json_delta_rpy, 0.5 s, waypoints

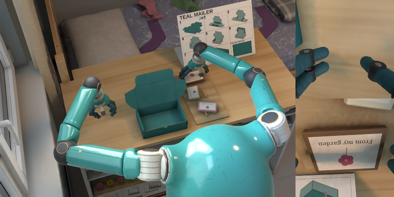R 673 -182 847, 25 0 -97, 1 100 0, 126, tips 0 -74 145, 12 69 147, -12 69 147. L 481 329 951, 9 -13 -99, 2 99 -13, 43, tips 0 30 145, 12 -29 147, -12 -30 147. Base. Camera -652 422 2374, 62 -16 -76, -29 -96 -3

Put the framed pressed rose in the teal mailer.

{"right": {"position": {"x": 0.6, "y": 0.6, "z": -12.6}, "rotation": {"roll": 0.0, "pitch": -0.3, "yaw": 0.0}, "grip": 0.94, "thumb": {"thumb_x": 0.0, "thumb_y": 7.7, "thumb_z": 1.2}, "index": {"index_x": 0.0, "index_y": -4.5, "index_z": 0.0}, "middle": {"middle_x": 0.0, "middle_y": -3.6, "middle_z": -0.2}}, "left": {"position": {"x": 0.1, "y": 0.0, "z": -0.1}, "thumb": {"thumb_x": 0.0, "thumb_y": -0.5, "thumb_z": 0.2}, "index": {"index_x": 0.0, "index_y": -0.1, "index_z": -0.1}, "middle": {"middle_x": 0.0, "middle_y": 0.6, "middle_z": 0.0}}, "base": {"forward": -0.1, "left": 0.0, "turn_left": 0.0}}
